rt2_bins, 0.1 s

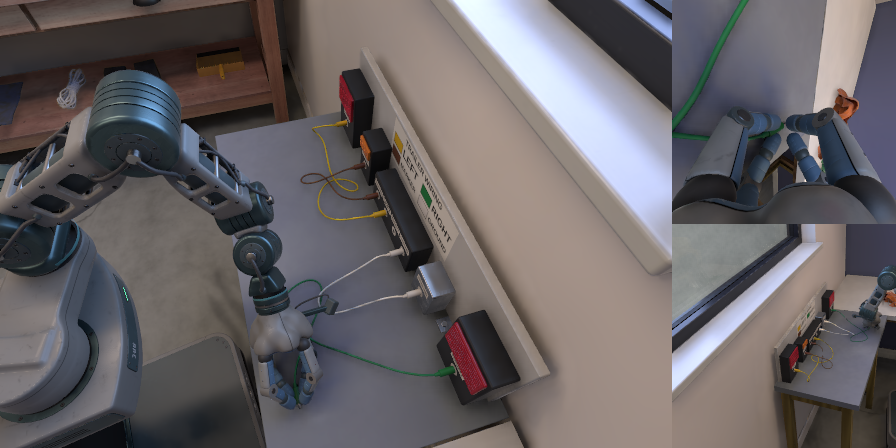R 397 -176 824, -10 -77 -63, -76 -36 55, 19, tips 0 -19 156, 17 0 156, 0 19 156, -19 0 157. Base. Camera 410 -312 1556, 23 49 -84, 91 -41 0

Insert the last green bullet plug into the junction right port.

0 133 124 128 128 127 150 226 128 128 128 128 128 128 128 128 128 128 128 128 128 128 128
